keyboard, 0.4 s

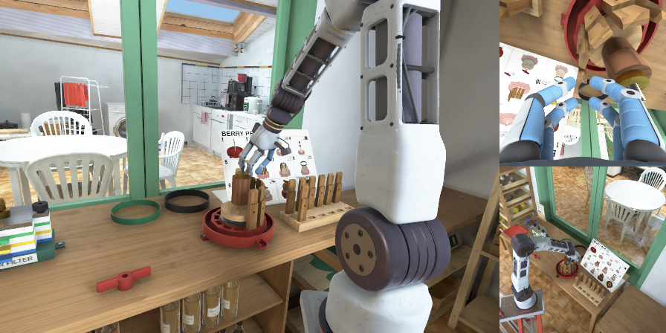R 21 251 857, -33 90 27, -63 0 -77, 19, tips 19 -17 147, 18 18 147, -18 17 147, -18 -16 146. Camera 437, 2 28 96, 100 -7 0

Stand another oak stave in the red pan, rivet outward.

> d18 r5 s2 e25 x1 index 0 -2 0 ring 0 -2 0
